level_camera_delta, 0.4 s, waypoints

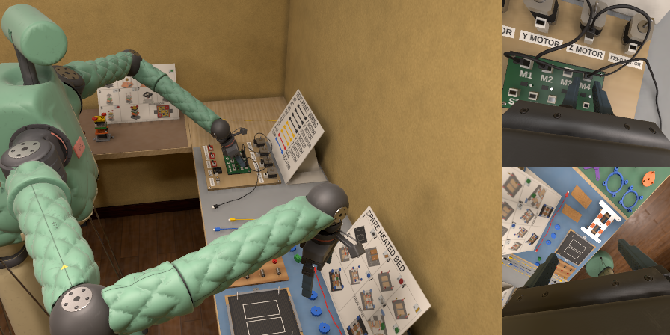R 166 813 757, 0 100 0, -49 0 -87, 110. L -23 1197 1792, 46 88 9, 18 0 -98, 25. Base. Camera 1246, 1 56 83, 100 -2 0

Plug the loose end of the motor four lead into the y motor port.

R499499500500498500500 L487416483499497511500 B500500500
